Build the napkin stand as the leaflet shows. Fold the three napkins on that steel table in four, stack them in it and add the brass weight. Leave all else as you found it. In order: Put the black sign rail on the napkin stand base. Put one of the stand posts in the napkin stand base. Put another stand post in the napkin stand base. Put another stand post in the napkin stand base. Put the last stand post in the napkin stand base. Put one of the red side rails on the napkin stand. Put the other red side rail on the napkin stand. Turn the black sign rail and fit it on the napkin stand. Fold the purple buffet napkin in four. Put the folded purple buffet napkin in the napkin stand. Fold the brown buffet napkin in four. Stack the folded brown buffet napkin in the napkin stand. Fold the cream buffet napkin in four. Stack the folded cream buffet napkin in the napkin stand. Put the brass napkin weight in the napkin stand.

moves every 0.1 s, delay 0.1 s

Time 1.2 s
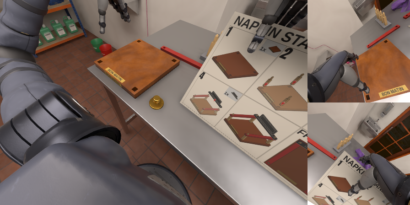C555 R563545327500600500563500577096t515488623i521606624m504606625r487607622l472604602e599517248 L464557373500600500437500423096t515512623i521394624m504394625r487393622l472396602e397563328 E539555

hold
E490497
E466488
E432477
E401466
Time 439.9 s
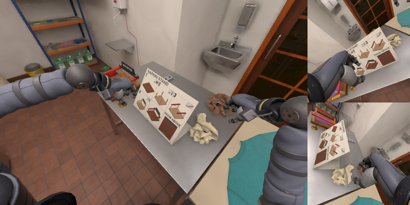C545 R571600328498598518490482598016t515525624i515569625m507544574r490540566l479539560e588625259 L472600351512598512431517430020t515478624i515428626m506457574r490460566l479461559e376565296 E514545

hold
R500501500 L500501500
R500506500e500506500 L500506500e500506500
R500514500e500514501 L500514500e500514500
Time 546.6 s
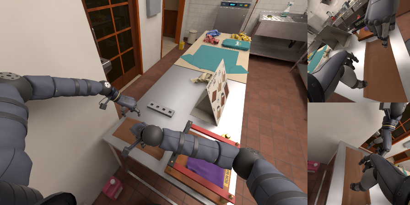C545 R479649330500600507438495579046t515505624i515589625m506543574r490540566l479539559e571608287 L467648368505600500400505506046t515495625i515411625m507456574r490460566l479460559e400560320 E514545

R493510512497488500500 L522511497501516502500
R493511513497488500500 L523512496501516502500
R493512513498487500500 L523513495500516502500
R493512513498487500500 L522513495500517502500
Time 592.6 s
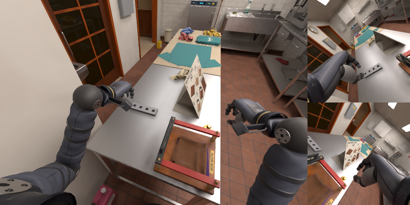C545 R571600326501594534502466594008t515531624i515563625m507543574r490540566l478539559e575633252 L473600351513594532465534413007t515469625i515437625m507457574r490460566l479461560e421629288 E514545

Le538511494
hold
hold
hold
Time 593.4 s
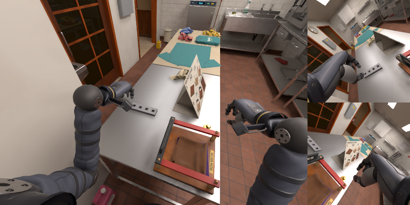C545 R571600326501594534502466594008t515531624i515563625m507543574r490540566l478539559e575633252 L473600351513594532465534413007t515469625i515437625m507457574r490460566l479461560e435633286 E514545

L503500499 B500500443
B500500436
R501500499 L501499500 B500500432
B500500434
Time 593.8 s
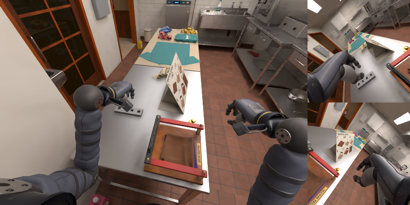C545 R571600326501594534503466594008t515531624i515563625m507543574r490540566l478539559e575633251 L473600351513594532465534413007t515469625i515437625m507457574r490460566l479461560e435633286 E514545

L500500500 B500500442
B500500454
B500500469
R498499501 L498500500 B500500485
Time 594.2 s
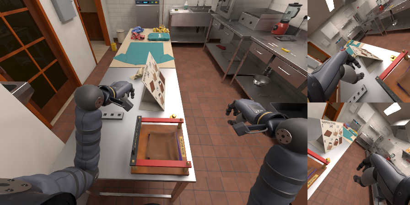C545 R571600326501594534503466594008t515531624i515563625m507543574r490540566l478539559e575633251 L473600351512594532465534413007t515469625i515437625m507457574r490460566l479461560e435633286 E514545

R497499501 L497500500
B500500499
B500500497
B500500495
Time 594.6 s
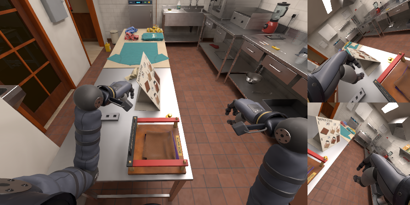C545 R571600326501594534502466594008t515531624i515563625m507543574r490540566l478539559e575633252 L473600351513594532465534413007t515469625i515437625m507457574r490460566l479461560e435633286 E514545

B500500493
B500500491
B500500489
B500500488
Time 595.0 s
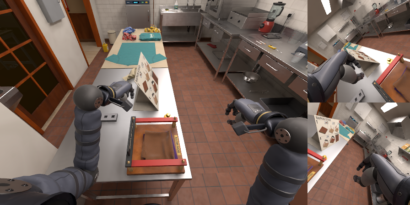C545 R571600326501594534503466594008t515531624i515563625m507543574r490540566l478539559e575633252 L473600351512594532465534413007t515469625i515437625m507457574r490460566l479461560e435633286 E514545

B500500487
B500500486
B500500485
B500500484
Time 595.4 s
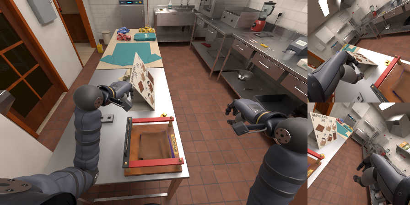C545 R571600326501594534502466594008t515531624i515563625m507543574r490540566l478539559e575633252 L473600351513594532465534413007t515469625i515437625m507457574r490460566l479461560e435633286 E514545

B500500484
B500500483
B500500483
B500500482
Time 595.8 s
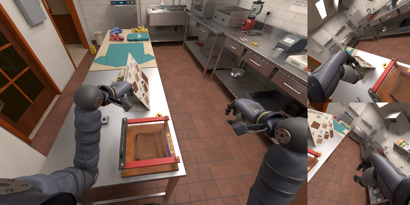C545 R571600326501594534502466594008t515531624i515563625m507543574r490540566l478539559e575633252 L473600351513594532465534413007t515469625i515437625m507457574r490460566l479461560e435633286 E514545

B500500483
R500500500 B500500483
B500500483
B500500483
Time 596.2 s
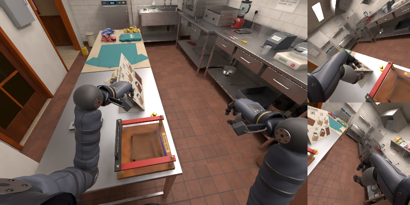C545 R571600326501594534502466594008t515531624i515563625m507543574r490540566l478539559e575633252 L473600351512594532465534413007t515469625i515437625m507457574r490460566l479461560e435633286 E514545

B500500484
B500500485
B500500486
B500500487
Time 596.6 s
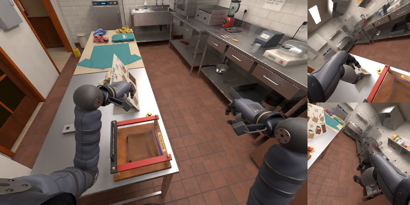C545 R571600326501594534502466594008t515531624i515563625m507543574r490540566l478539559e575633252 L473600351512594532465534413007t515469625i515437625m507457574r490460566l479461560e435633286 E514545

B500500488
B500500489
B500500490
B500500492
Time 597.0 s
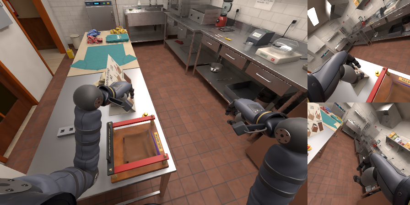C545 R571600326501594534502466594008t515531624i515563625m507543574r490540566l478539559e575633251 L473600351512594532465534413007t515469625i515437625m507457574r490460566l479461560e435633286 E514545

B500500494
B500500496
B500500497
hold
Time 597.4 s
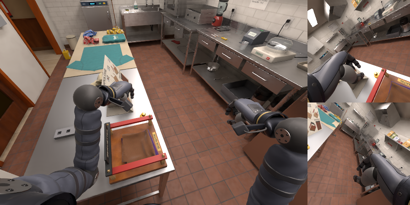C545 R571600326501594534502466594008t515531624i515563625m507543574r490540566l478539559e575633252 L473600351512594532465534413007t515469625i515437625m507457574r490460566l479461560e435633286 E514545

hold
hold
B500500499
B500500498
B500500497
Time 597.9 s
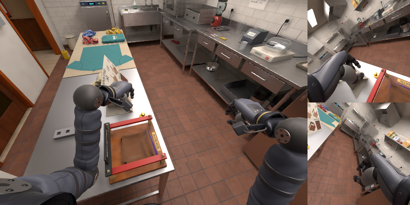C545 R571600326501594534502466594008t515531624i515563625m507543574r490540566l478539559e575633252 L473600351513594532465534413007t515469625i515437625m507457574r490460566l479461560e435633286 E514545

B500500496
B500500496
B500500496
B500500495
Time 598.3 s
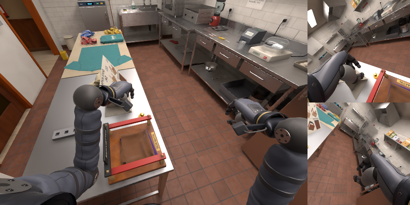C545 R571600326501594534502466594008t515531624i515563625m507543574r490540566l478539559e575633252 L473600351513594532465534413007t515469625i515437625m507457574r490460566l479461560e435633286 E514545

B500500494
B500500494
B500500494
B500500493
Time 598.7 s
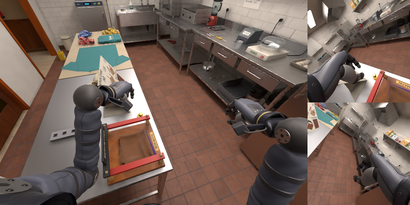C545 R571600326501594534502466594008t515531624i515563625m507543574r490540566l478539559e575633252 L473600351513594532465534413007t515469625i515437625m507457574r490460566l479461560e435633286 E514545

B500500493
B500500493
B500500492
B500500492
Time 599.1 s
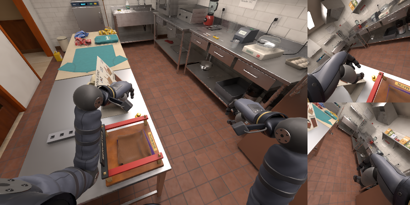C545 R571600326501594534502466594008t515531624i515563625m507543574r490540566l478539559e575633252 L473600351513594532465534413007t515469625i515437625m507457574r490460566l479461560e435633286 E514545

B500500492
B500500491
B500500491
B500500491
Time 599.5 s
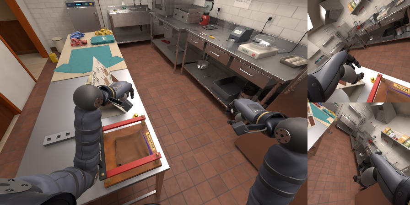C545 R571600326501594534502466594008t515531624i515563625m507543574r490540566l478539559e575633252 L473600351513594532465534413007t515469625i515437625m507457574r490460566l479461560e435633286 E514545

B500500491
B500500491
B500500491
B500500491
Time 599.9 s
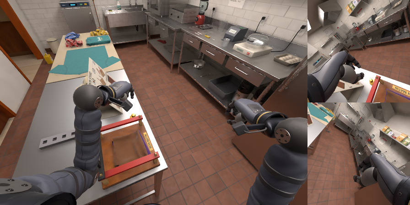C545 R571600326501594534502466594008t515531624i515563625m507543574r490540566l478539559e575633252 L473600351513594532465534413007t515469625i515437625m507457574r490460566l479461560e435633286 E514545

B500500491
B500500491
B500500492
B500500492
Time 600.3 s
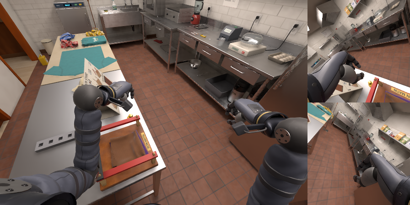C545 R571600326501594534502466594008t515531624i515563625m507543574r490540566l478539559e575633252 L473600351513594532465534413007t515469625i515437625m507457574r490460566l479461560e435633286 E514545

B500500492
B500500492
B500500492
B500500492
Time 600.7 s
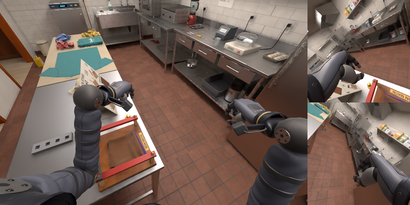C545 R571600326501594534503466594008t515531624i515563625m507543574r490540566l478539559e575633253 L472600352512594532465535413007t515469625i515437625m507457574r490460566l479461560e434633287 E514545

B500500493
L498502504
hold
L498502503
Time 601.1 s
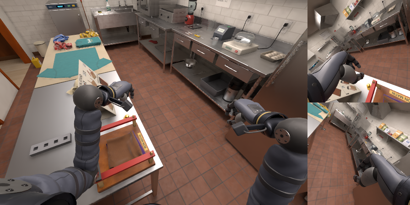C545 R570600326501594534503466594008t515531624i515563625m507543574r490540566l478539559e574633253 L472600352512594532465535413007t515469625i515437625m507457574r490460566l479461560e434633287 E514545

hold
hold
hold
hold
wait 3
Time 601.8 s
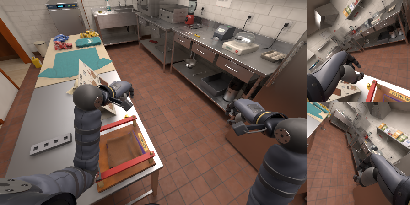C545 R570600326501594534503466594008t515531624i515563625m507543574r490540566l478539559e574633253 L472600352512594532465534413007t515469625i515437625m507457574r490460566l479461560e434633287 E514545

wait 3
L498502503
hold
L499499503
L500496504
L501494504
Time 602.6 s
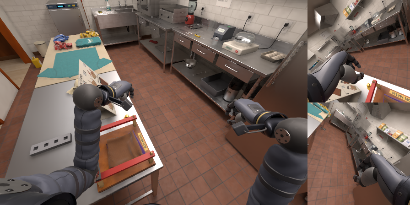C545 R570600326501594534503466594008t515531624i515563625m507543574r490540566l478539559e574633253 L472599352512594532465534413007t515469625i515437625m507457574r490460566l479461560e434633288 E514545

L501495503
L498502504
hold
L496503506499500500500
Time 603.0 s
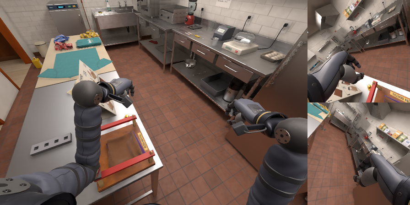C545 R570600327501594535503465594008t515531624i515563625m507543574r490540566l478539559e574634254 L473596353512594533465535413007t515469625i515437625m507457574r490460566l479461560e434632292 E514545

hold
hold
L494507507
L495508507
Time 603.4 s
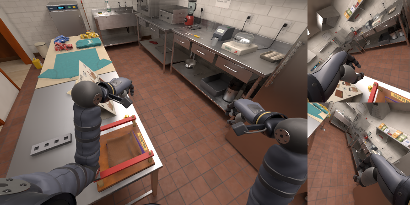C545 R570600327501594535503465594008t515531624i515563625m507543574r490540566l478539559e573634254 L472595353512593535465537414007t515469625i515437625m507457574r490460566l479461560e434632292 E514545

L495504508499500499500
hold
hold
L496504506499500500500
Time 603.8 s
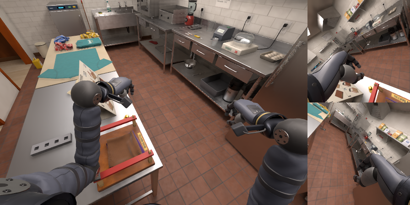C545 R570601327501594535503465594008t515531624i515563625m507543574r490540566l478539559e573634253 L473595353513593535465537414007t515469625i515437625m507457574r490460566l479461560e434632292 E514545

hold
hold
hold
hold
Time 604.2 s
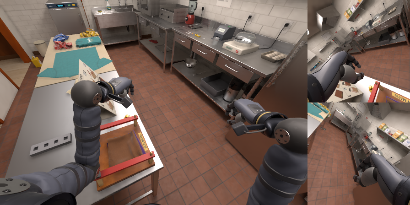C545 R571600326501594534502466594008t515531624i515563625m507543574r490540566l478539559e575633252 L473596352513593534465537414007t515469625i515437625m507457574r490460566l479461560e435631290 E514545

hold
B497500504
B489500517
B478499535
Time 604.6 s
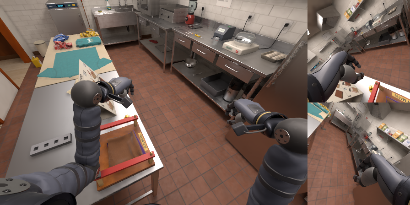C545 R571600326501594534503466594008t515531624i515563625m507543574r490540566l478539559e575633251 L473596352513593534465537414007t515469625i515437625m507457574r490460566l479461560e435631290 E514545

R496498497 L496499497 B471499548
R495497496 B471499547
B478499536
R503502502 B489500518
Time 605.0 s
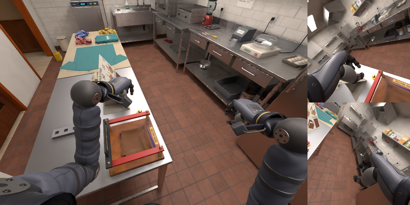C545 R571600326502594534502466594008t515531624i515563625m507543574r490540566l478539559e576633252 L473596352513593534465537414007t515469625i515437625m507457574r490460566l479461560e436631291 E514545

R506504504 L506503506
hold
hold
hold
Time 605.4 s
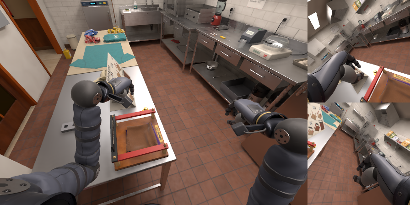C545 R570601326501594534503466594008t515531624i515563625m507543574r490540566l478539559e574633250 L473596352513593534465536414007t515469625i515437625m507457574r490460566l479461560e435631289 E514545

hold
hold
L501501501
hold
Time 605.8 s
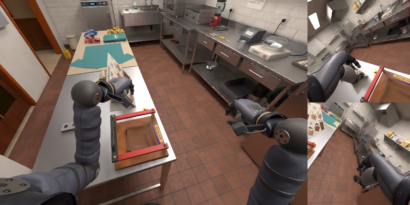C545 R571600326501594534502466594008t515531624i515563625m507543574r490540566l478539559e575634252 L473596353513593534465537414007t515469625i515437625m507457574r490460566l479461560e436631290 E514545

hold
R499499499 L499499499
R500496499e500496500 L500496499e500496500
R500490500e500490500 L500490500e500490500
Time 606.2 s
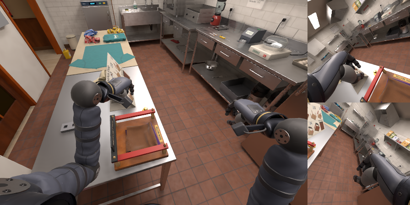C545 R571600326501594534502466594008t515531624i515563625m507543574r490540566l478539559e575634251 L473596352513593534465537414007t515469625i515437625m507457574r490460566l479461560e435631290 E514545

R500483500e500483500 L500483500e500483500
R500477500e501478503 L500477500e501478503
R500473499e502476505 L500474500e501476505
R500477500e501478502 L500477500e500478502
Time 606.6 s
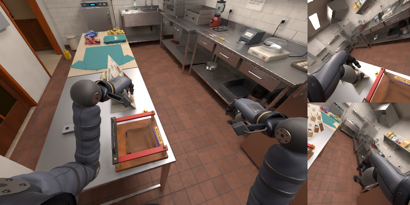C545 R570600326501594534502466594008t515531624i515563625m507543574r490540566l478539559e575632252 L473595352513593534465537414007t515469625i515437625m507457574r490460566l479461560e435630291 E514545

R500479500e500479500 L500479500e500479500
R500479500e500479500 L500479500e500479500
R500479500e500479500 L500479499e500479500
R500481500e499480499 L500480499e500480499
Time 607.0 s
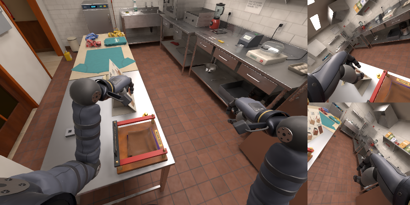C545 R571598326501594534503466594008t515531624i515563625m507543574r490540566l478539559e575632253 L473594352513593534465537414007t515469625i515437625m507457574r490460566l479461560e436630292 E514545

R500481500e499480499 L500480500e500480499
R500482500e499481497 L500482500e499481497
R500486500e498483492 L500487500e498484492
L500494500
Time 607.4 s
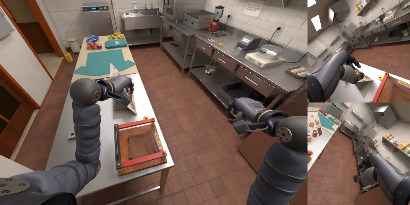C545 R571599326501594534502466594008t515531624i515563625m507543574r490540566l478539559e575633253 L473594352513593534465537414007t515469625i515437625m507457574r490460566l479461560e436630291 E514545

R500499499
hold
hold
hold
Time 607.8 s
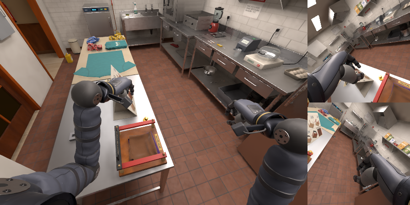C545 R571601326501594534502466594008t515531624i515563625m507543574r490540566l478539559e575634251 L473596353513593534465537414007t515469625i515437625m507457574r490460566l479461560e435631290 E514545

hold
B500500497
B500500491
B500500484
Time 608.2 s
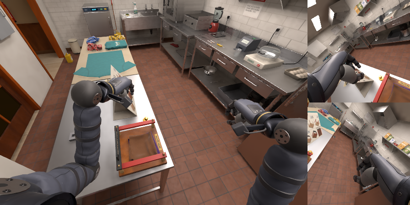C545 R571600326501594534502466594008t515531624i515563625m507543574r490540566l478539559e575634251 L473596352513593534465537414007t515469625i515437625m507457574r490460566l479461560e435631290 E514545

B500500477
B500500471
R501500499 B500500464
L501500499 B500500458
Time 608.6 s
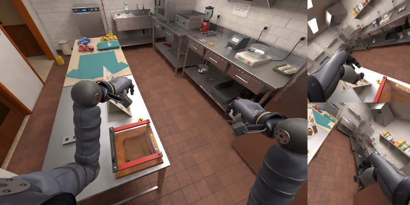C545 R571600326501594534502466594008t515531624i515563625m507543574r490540566l478539559e575633251 L473596352513593534465537414007t515469625i515437625m507457574r490460566l479461560e435631290 E514545

B500500453
L501499500 B500500448
R501500500 L501499500 B500500442
B500500437
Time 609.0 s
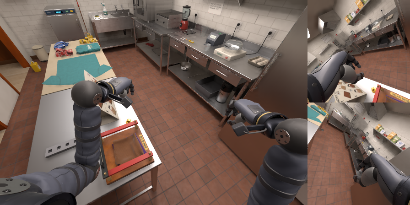C545 R571600326501594534502466594008t515531624i515563625m507543574r490540566l478539559e575634251 L473596352513593534465537414007t515469625i515437625m507457574r490460566l479461560e436631290 E514545

R501500499 B500500433
B500500429
L501500500 B500500425
B500500422
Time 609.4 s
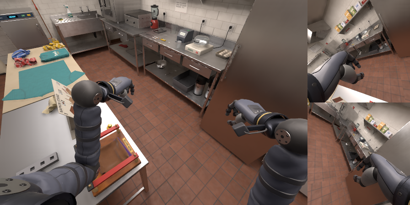C545 R571600326501594534502466594008t515531624i515563625m507543574r490540566l478539559e575634251 L473596352513593534465537414007t515469625i515437625m507457574r490460566l479461560e436631290 E514545

B500500420
B500500418
R501499499 B500500417
B501500416
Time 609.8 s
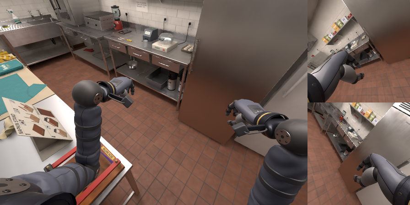C545 R571600326501594534502466594008t515531624i515563625m507543574r490540566l478539559e575634251 L473596353513593534465537414007t515469625i515437625m507457574r490460566l479461560e436631290 E514545

B501500415
B500500415
B500500416
B500500417
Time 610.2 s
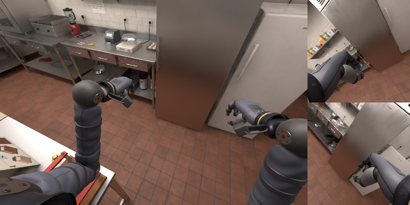C545 R571600326501594534502466594008t515531624i515563625m507543574r490540566l478539559e576633248 L473596353513593534465537414007t515469625i515437625m507457574r490460566l479461560e438631292 E514545

B500500419
R499500500 B500500421
B500500424
B500500428
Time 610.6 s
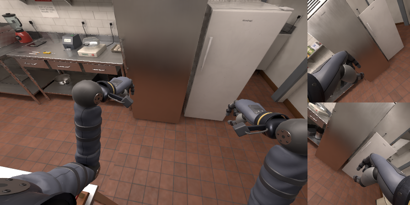C545 R571600326501594534502466594008t515531624i515563625m507543574r490540566l478539559e575633251 L473596353513593534465537414007t515469625i515437625m507457574r490460566l479461560e435631290 E514545

B500500432
B500500436
B500500441
L499500499 B500500446
